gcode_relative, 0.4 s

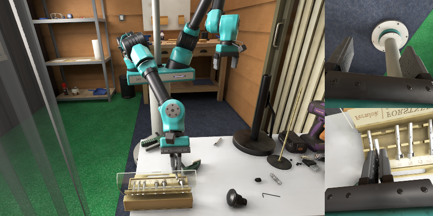R 925 -86 68, 61 -9 -79, -13 -99 0, 7. L 517 263 300, 0 0 -100, 0 -100 0, 84. Camera 1363 -190 496, -90 14 -42, 16 99 -3

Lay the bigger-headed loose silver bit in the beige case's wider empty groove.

T1 G91 G1 X5.4 Y-7.4 Z-8.2 A0.0 B0.0 C-0.5 S0.0
T2 G91 G1 X0.0 Y0.1 Z0.0
